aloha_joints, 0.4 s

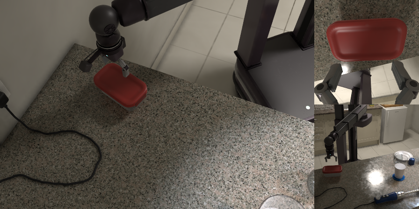R joints 82 236 225 0 -90 -22, 175 -934 144, 1 0 -100, -87 -49 0, 70. Torso joints 719. Camera 821 -1005 983, -50 14 -86, 35 93 -5
[1.438, 0.236, 0.225, 0.006, -1.567, -0.384, 1.00, 0.719]

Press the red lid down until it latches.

[1.438, 0.236, 0.225, 0.005, -1.568, -0.383, 1.00, 0.725]
